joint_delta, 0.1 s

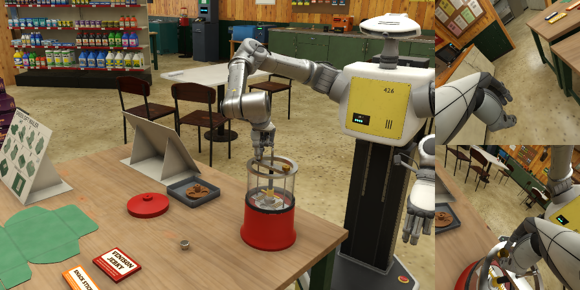R joints 103 49 -113 72 -49 105 17, 580 -221 293, 0 -1 -100, -97 -25 0, 10, tips 16 32 134, 18 68 135, 7 49 68, -11 47 60. L joints 82 76 -100 131 39 -64 101, 600 276 204, 0 0 -100, -99 -17 0, 30, tips 15 -27 134, 25 -73 135, 7 -74 135, -11 -44 71. Torso joints 681. Base. Camera 1569 410 794, -72 -59 -37, -64 77 0

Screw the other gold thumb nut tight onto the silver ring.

R504495500505482505471490t502518495i502486495m500500501r500500500 L499500500499499501500501t500501499i501501500m500500500r500500500 B500500500
